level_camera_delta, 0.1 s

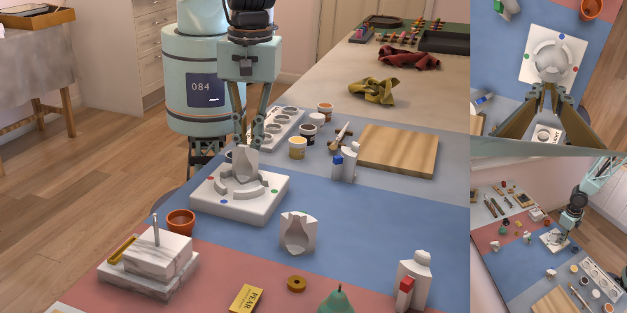R 30 456 929, 0 100 0, -96 0 26, 13. Base. Camera 558, 0 46 89, 100 0 0

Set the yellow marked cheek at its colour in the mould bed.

R500501500500499500531 B500500500
